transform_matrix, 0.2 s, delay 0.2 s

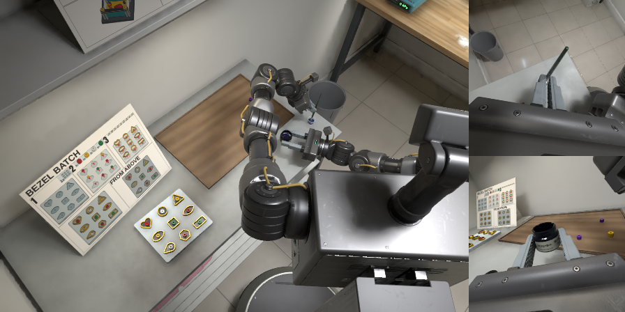R 540 139 88, 26 97 0, 97 -26 0, 42. L 676 36 100, 11 -63 -77, -99 -17 0, 5. Base. Camera -264 350 1267, 52 -2 -86, 4 -100 4
right matrix: 0.000 0.966 0.259 0.540 0.001 -0.259 0.966 0.139 1.000 0.000 -0.001 0.088; gripper: 0.042
left matrix: 0.129 -0.985 0.114 0.676 -0.755 -0.172 -0.632 0.036 0.643 -0.005 -0.766 0.100; gripper: 0.005
base: 0.000 0.000 0.000

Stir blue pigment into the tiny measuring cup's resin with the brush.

right matrix: -0.001 0.966 0.260 0.539 0.001 -0.260 0.966 0.139 1.000 0.001 0.000 0.088; gripper: 0.033
left matrix: 0.128 -0.985 0.113 0.683 -0.754 -0.170 -0.635 0.035 0.645 -0.004 -0.764 0.101; gripper: 0.000
